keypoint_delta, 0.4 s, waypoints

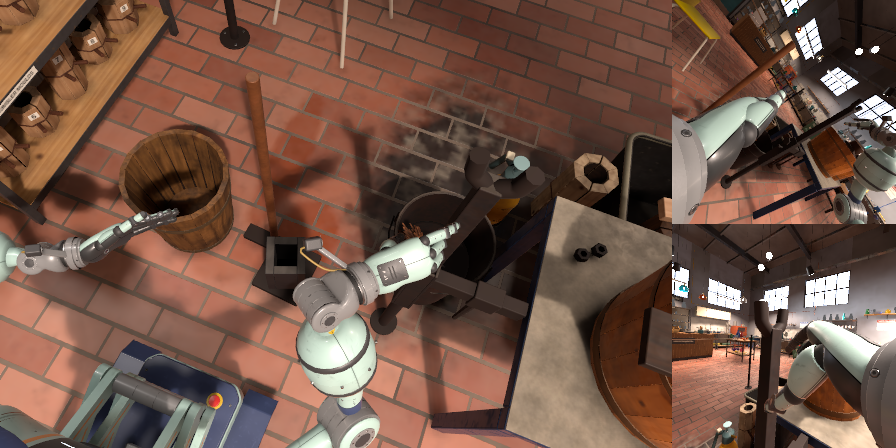R 195 708 288, 52 57 63, 76 -65 -4, 58, tips 15 -3 124, 15 96 125, 6 44 74, -10 40 66. L -309 919 310, 89 0 -45, -45 -3 -89, 28, tips 55 -104 75, 26 -140 101, 5 -154 102, -18 -145 97. Camera 1719, 6 92 39, 100 -7 0

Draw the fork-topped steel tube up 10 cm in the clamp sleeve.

R538501466468440562493473524t500500500i500501500m500500500r500500500 L500500500498500496502500504t500500500i501498497m500500500r500500500
